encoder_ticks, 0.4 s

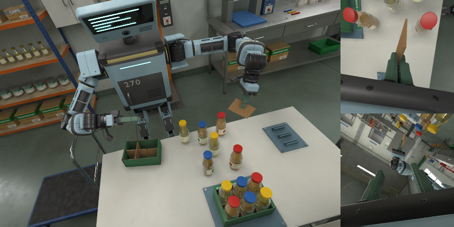R joints 50 38 -35 118 104 -47 96, 421 -36 313, 11 99 -12, -71 -1 -71, 53. L joints 115 83 -96 99 102 -82 -85, 431 476 256, 19 -23 -95, -96 17 -24, 2. Torso joints 500. Base. Camera 1046 101 878, -73 2 -68, 17 97 -15
2618,2479,1647,3386,3235,1512,3141,53,3360,2991,957,3172,3213,1111,1079,2,500,0,0,2048

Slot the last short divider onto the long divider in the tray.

2618,2480,1647,3386,3234,1512,3141,53,3303,2991,988,3296,3308,1261,1127,0,500,0,0,2048
